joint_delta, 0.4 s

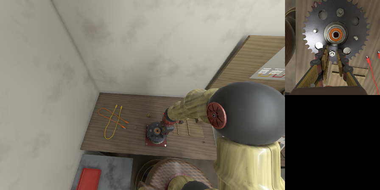R joints -27 -1 42 120 1 19 -91, 343 160 135, -1 0 -100, 89 46 -1, 18. Torso joints 295. Base. Camera 43 219 976, 53 20 -82, 35 -94 0

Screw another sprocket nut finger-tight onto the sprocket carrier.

R500501500498502503034482 B500500500
